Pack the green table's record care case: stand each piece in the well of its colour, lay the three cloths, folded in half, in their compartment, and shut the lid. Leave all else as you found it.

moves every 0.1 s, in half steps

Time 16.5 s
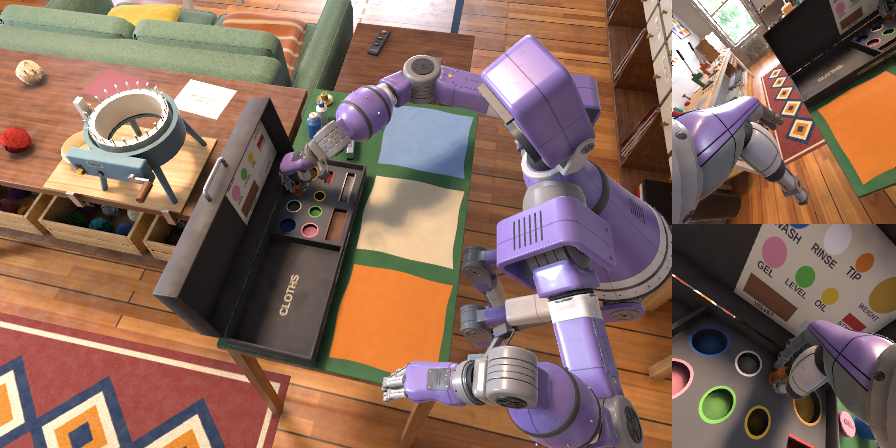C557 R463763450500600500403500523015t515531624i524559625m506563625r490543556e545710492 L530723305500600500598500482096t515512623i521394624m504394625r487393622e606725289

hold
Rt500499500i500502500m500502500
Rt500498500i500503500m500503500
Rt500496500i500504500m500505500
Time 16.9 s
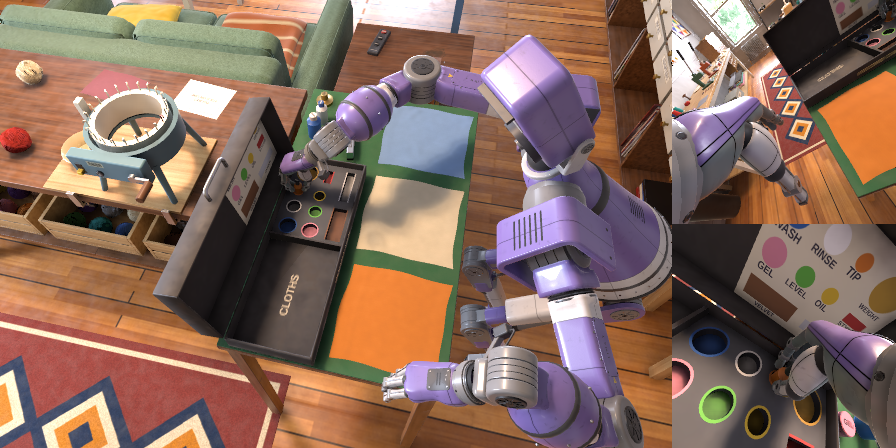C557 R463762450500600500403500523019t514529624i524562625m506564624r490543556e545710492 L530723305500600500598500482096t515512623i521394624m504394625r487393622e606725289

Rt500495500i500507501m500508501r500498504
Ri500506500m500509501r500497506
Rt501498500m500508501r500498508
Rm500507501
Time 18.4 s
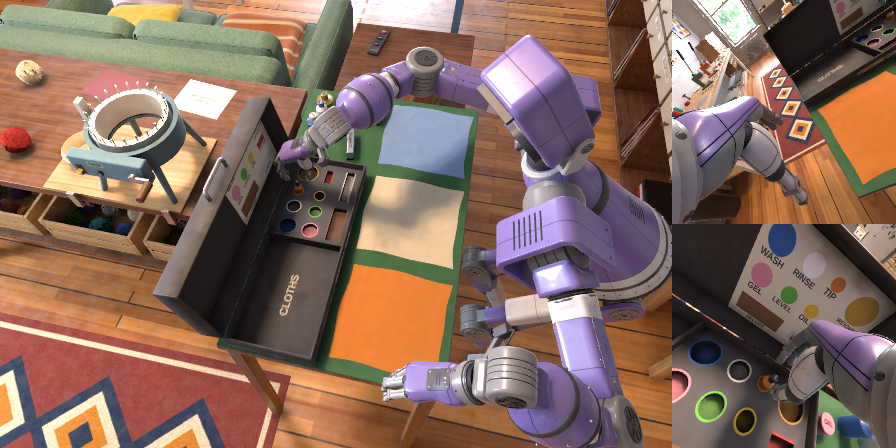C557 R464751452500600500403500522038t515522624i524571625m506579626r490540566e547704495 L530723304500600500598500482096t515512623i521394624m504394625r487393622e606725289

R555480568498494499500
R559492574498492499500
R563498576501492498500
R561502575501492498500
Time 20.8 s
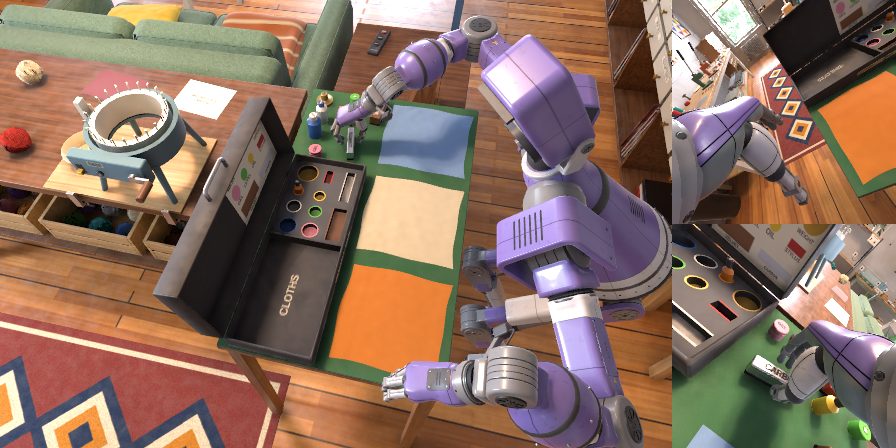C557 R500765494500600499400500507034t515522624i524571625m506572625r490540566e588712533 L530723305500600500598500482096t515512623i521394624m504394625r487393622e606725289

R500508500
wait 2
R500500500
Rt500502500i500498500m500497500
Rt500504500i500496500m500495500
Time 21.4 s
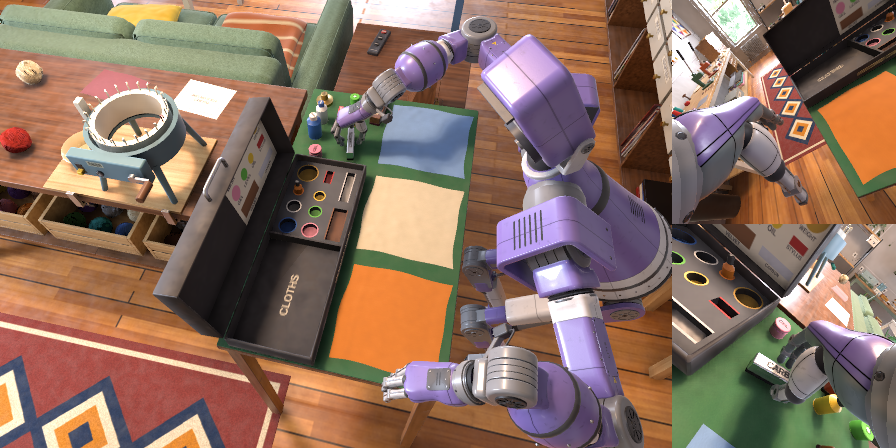C557 R500766494500600500400500507034t515522624i524571625m506571625r490540566e588712533 L530723305500600500598500482096t515512623i521394624m504394625r487393622e606725289

Rt500504500m500495500
Rt500504500i500496500m500495500
Rt500504500i500496500m500495500
Rt500504500i500496500m500495500
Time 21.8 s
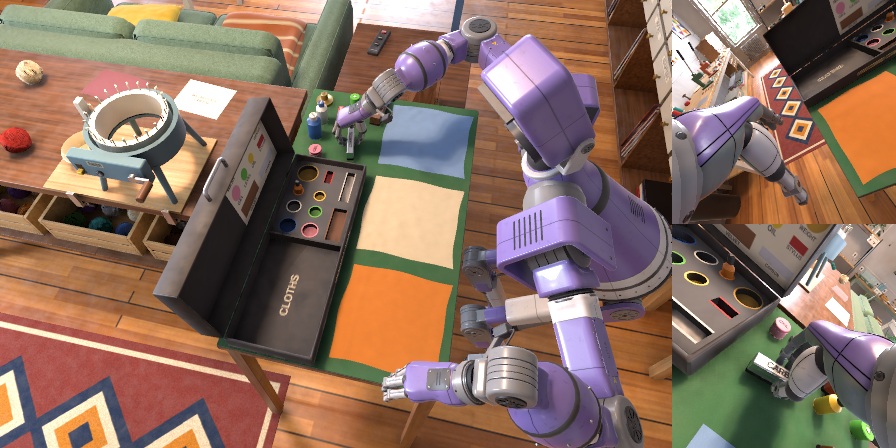C557 R500766494500600500400500507023t515527624i524566625m506565625r490540566e588712533 L530723305500600500598500482096t515512623i521394624m504394625r487393622e606725289

Rt500504500i500496500m500495500
Rt500504500i500496500m500495500
Rt500499500i500496501m500500499
Ri500496500
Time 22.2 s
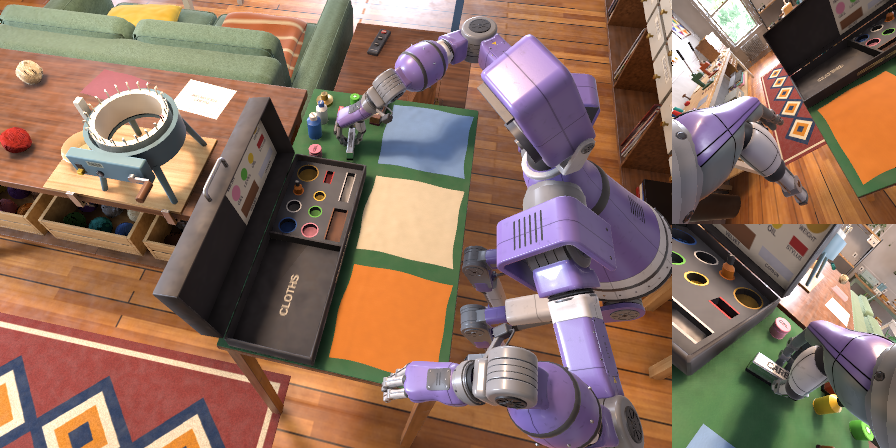C557 R500766494500600500400500507018t515529625i524562626m506561626r490540566e588712533 L530723305500600500598500482096t515512623i521394624m504394625r487393622e606725289

Rt500505499i499499500m500497499
Rt501512497i499498498m500494498r500500498
Rt501518495i499496498m500492498r500500497
Ri499494498m499492497
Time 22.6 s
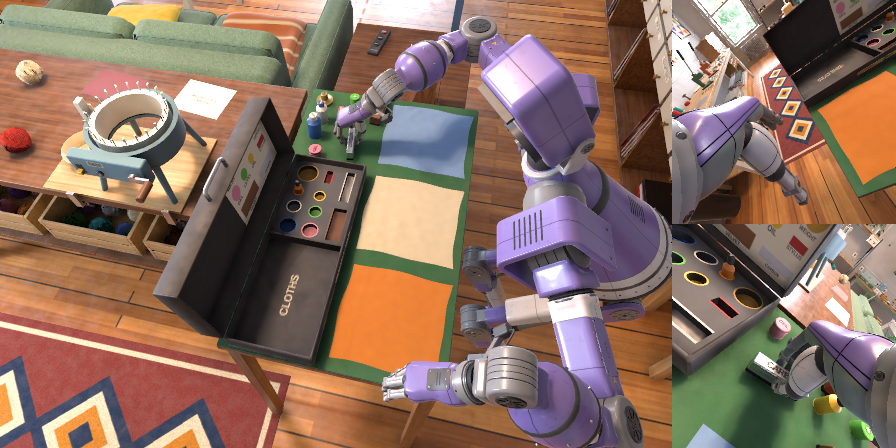C557 R500766494500600500400500507016t516531624i524562625m507561625r490540564e588712533 L530723305500600500598500482096t515512623i521394624m504394625r487393622e606725289

Rt501515496r500500497
Rt501514496r500500497
hold
Rr500500497
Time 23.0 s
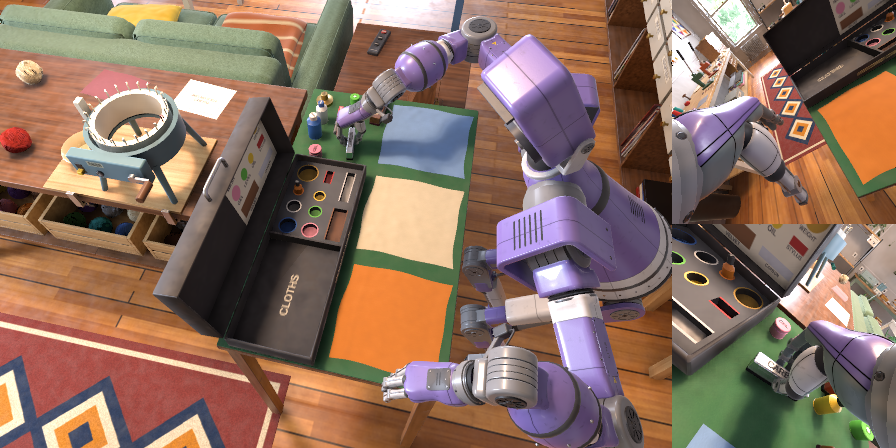C557 R500766494500600500400500507015t516531624i524562625m506561625r490540560e588712533 L530723305500600500598500482096t515512623i521394624m504394625r487393622e606725289

hold
R500498500r500501497
R500490500
R500478500
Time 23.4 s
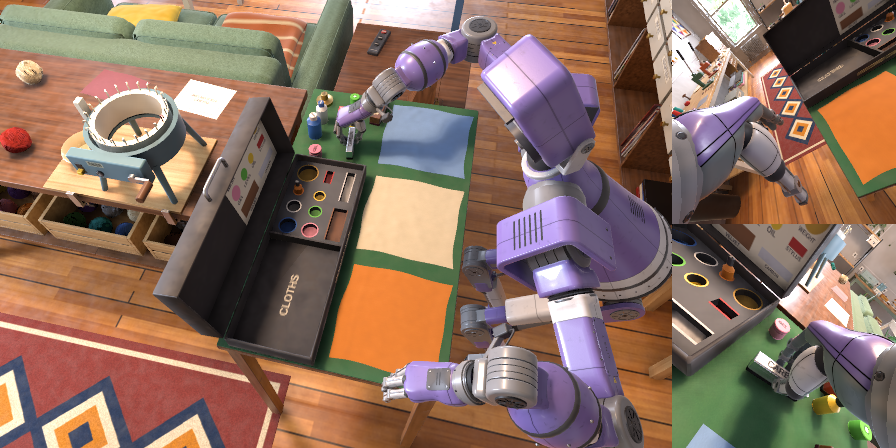C557 R500765494500600500400500507015t516531624i524562625m506561625r490541557e588712533 L530723305500600500598500482096t515512623i521394624m504394625r487393622e606725289

R500462500t500514496r500501499
R500450500
R500436496
R498434484500502500500m500491497r499501499
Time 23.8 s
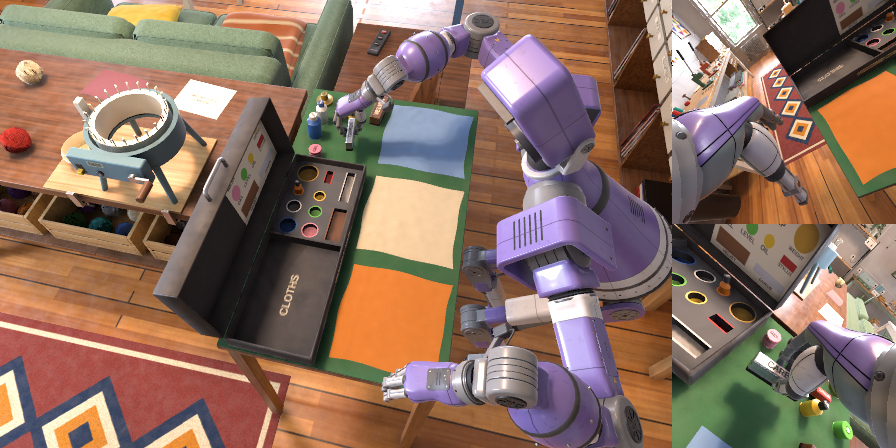C557 R500754494499600500400499508015t515531624i524562625m506561625r490542556e588709533 L530723305500600500598500482096t515512623i521394624m504394625r487393622e606725289

R496446455500504500500e473476488
R495470428501508498500e451474476
R495488413501510498500
R493494405500510500500
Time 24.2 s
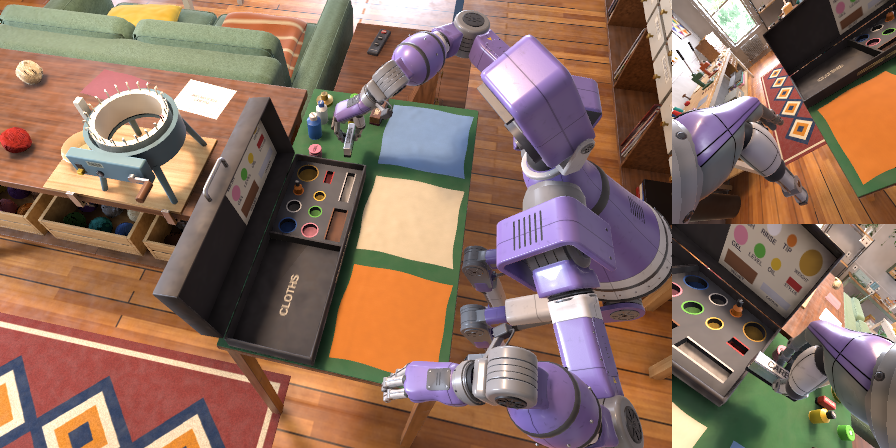C557 R499748479500600500401500513015t515531624i524561625m506561626r489543556e579705529 L530723305500600500598500482096t515512623i521394624m504394625r487393622e606725289

R493498405500510500500
R494500408500510500500
R494502414498508499500
R494506423498508499500
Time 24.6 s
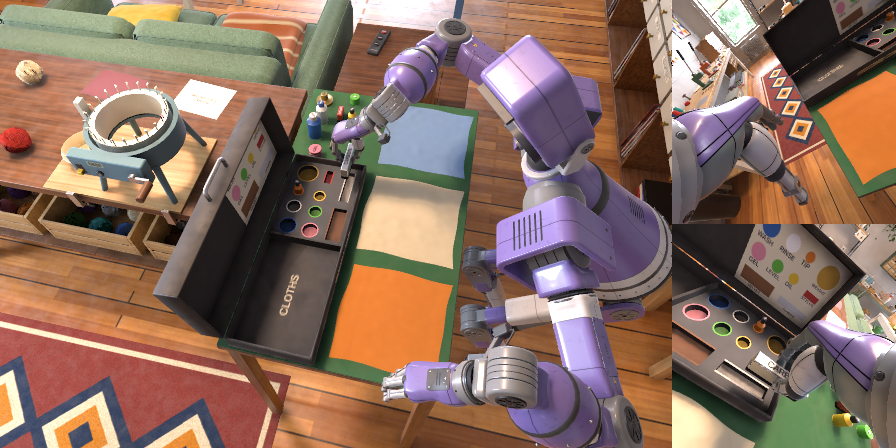C557 R497748460500600500402500520015t515531624i524561625m506561626r489543556e566703520 L530723305500600500598500482096t515512623i521394624m504394625r487393622e606725289

R496520439500506500500
R498536460500504500500
R497540481
R501540494
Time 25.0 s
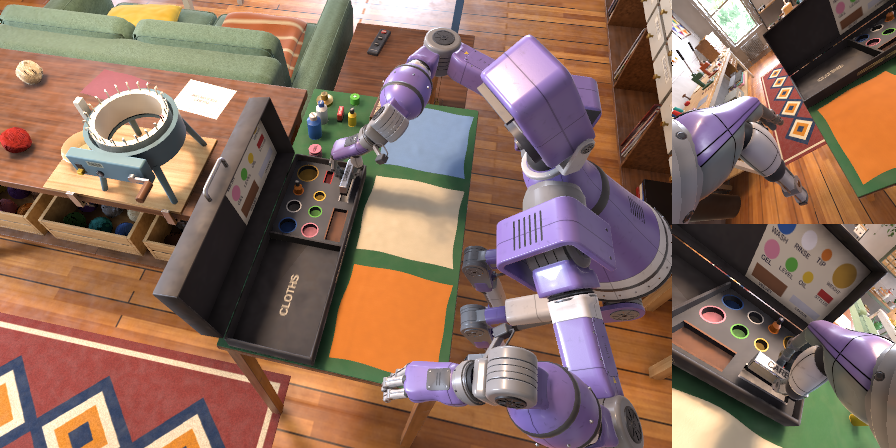C557 R497755453500600500403501522015t515531624i524561625m506561626r489543556e559706513 L530723305500600500598500482096t515512623i521394624m504394625r487393622e606725289

R501532498
R500522500
hold
R500504500
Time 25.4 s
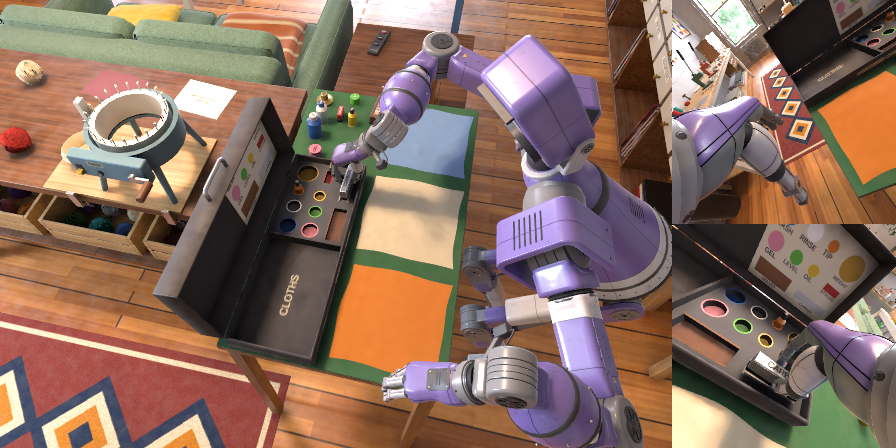C557 R497759453500600499402501522015t515531624i524561625m506561626r489543556e559708513 L530723305500600500598500482096t515512623i521394624m504394625r487393622e606725289

hold
hold
Rm500491495
R500502500
R499504502500498500500
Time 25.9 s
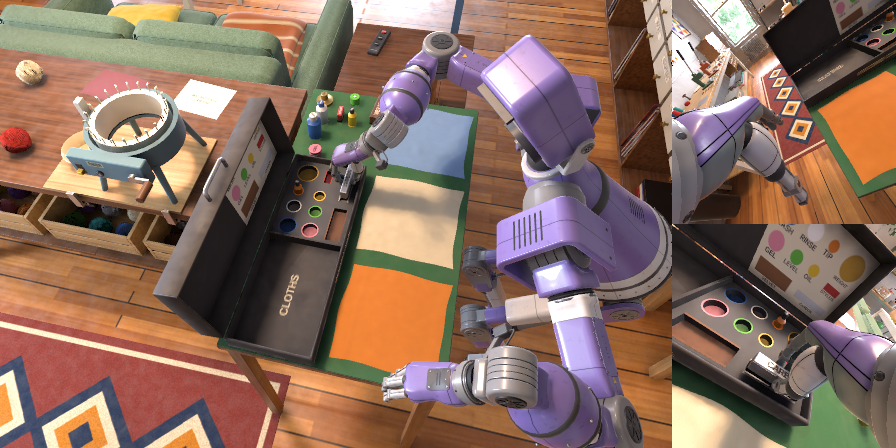C557 R497759453500600499402501522015t515531624i524561625m507560625r489543556e559709513 L530723305500600500598500482096t515512623i521394624m504394625r487393622e606725289

R499506502
R500508500500498500500
R500510500
R500510500
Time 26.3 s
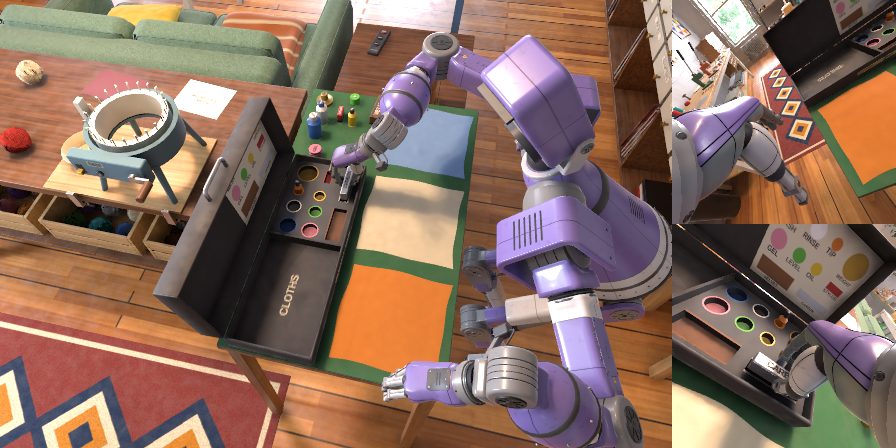C557 R497761453500600500402501521015t515531624i524561625m507560625r489543556e559709514 L530723305500600500598500482096t515512623i521394624m504394625r487393622e606725289

R500510500e500496500
R500508500
R500508500
R500510500
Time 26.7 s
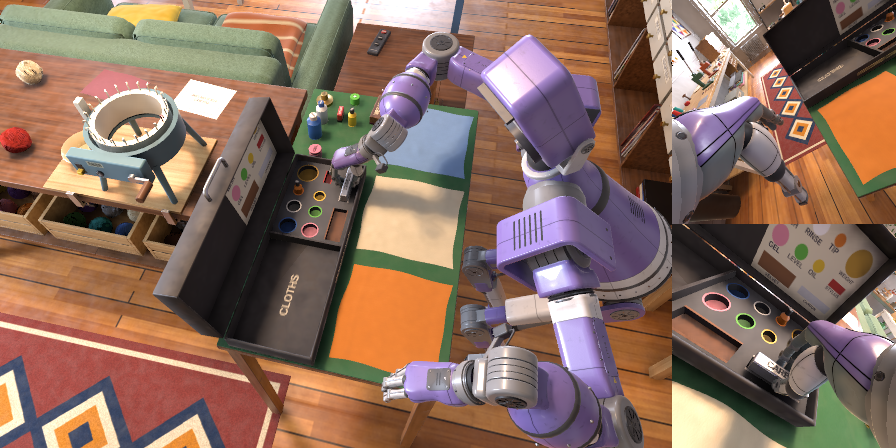C557 R497763453501600500402501521015t515531624i524561625m507560625r489543556e559709514 L530723305500600500598500482096t515512623i521394624m504394625r487393622e606725289

hold
hold
hold
Rt500507498i500497499m499495498
Rt499500500i500499500m500499500
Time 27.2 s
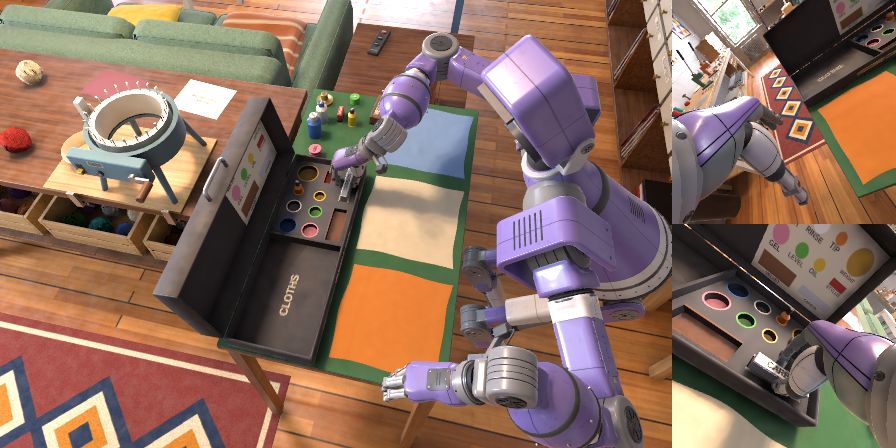C557 R497763453501600500402501521016t515530624i524561625m507560625r489543556e559710513 L530723305500600500598500482096t515512623i521394624m504394625r487393622e606725289

Rt500499500i500501500m500501500
Rt500499500i500502500m500502500
Rt500499500i500503500m500503500
Rt500498500i500503500
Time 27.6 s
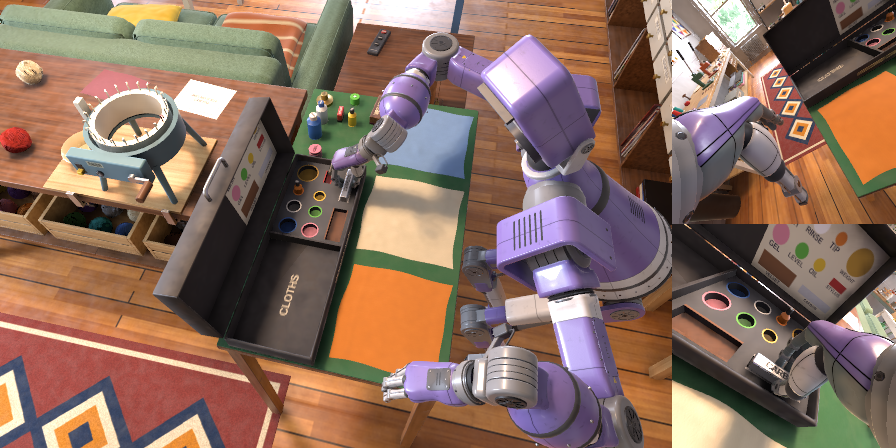C557 R497763453500600500402501521020t515528625i524564625m507563625r489543556e559710513 L530723305500600500598500482096t515512623i521394624m504394625r487393622e606725289

hold
Rt500499500m500502500r500499502
Rr501498506
Rt500501500r501498508
Rr501498506
